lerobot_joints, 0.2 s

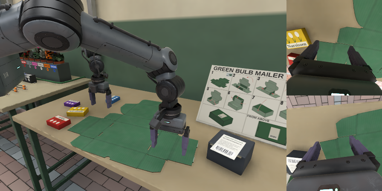R joints 109 33 -137 72 -59 26 82, 596 -357 79, 1 0 -100, -74 68 0, 94. L joints 103 23 -113 113 -69 5 46, 410 89 79, 0 0 -100, 73 -68 0, 94. Torso joints 358. Base. Camera 374 -795 458, 28 89 -37, 95 -31 -3
{"right_j1.pos": 108.9, "right_j2.pos": 33.3, "right_j3.pos": -136.9, "right_j4.pos": 71.9, "right_j5.pos": -59.2, "right_j6.pos": 25.6, "right_j7.pos": 81.7, "right_grip.pos": 100, "left_j1.pos": 103.3, "left_j2.pos": 23.2, "left_j3.pos": -112.7, "left_j4.pos": 113.0, "left_j5.pos": -69.2, "left_j6.pos": 4.7, "left_j7.pos": 45.6, "left_grip.pos": 100, "t1.pos": 357.6, "forward.pos": 0.0, "left.pos": 0.0, "turn_left.pos": 0.0}

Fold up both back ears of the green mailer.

{"right_j1.pos": 109.0, "right_j2.pos": 33.3, "right_j3.pos": -136.9, "right_j4.pos": 71.9, "right_j5.pos": -59.3, "right_j6.pos": 25.5, "right_j7.pos": 81.8, "right_grip.pos": 100, "left_j1.pos": 103.1, "left_j2.pos": 23.3, "left_j3.pos": -112.3, "left_j4.pos": 113.0, "left_j5.pos": -69.6, "left_j6.pos": 4.6, "left_j7.pos": 45.5, "left_grip.pos": 100, "t1.pos": 353.0, "forward.pos": 0.2, "left.pos": 0.1, "turn_left.pos": 0.0}
